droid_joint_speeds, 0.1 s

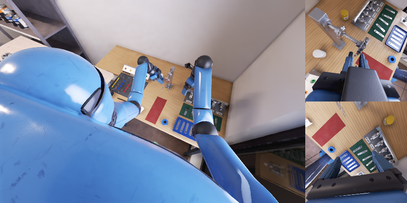R joints -32 43 74 0 -113 139, 580 98 280, 6 4 -100, 96 -29 4, 94. L joints 26 23 85 37 -100 -73, 593 316 197, 33 -50 -80, -84 -55 0, 22. Torso joints 818. Camera 84 39 876, 40 29 -87, 58 -81 0

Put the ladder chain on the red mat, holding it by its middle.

[0.00, 0.00, 0.00, 0.00, 0.00, 0.00, 0.00, 0.02, 0.00, -0.01, 0.00, 0.00, -0.02, 1.00, 0.000]
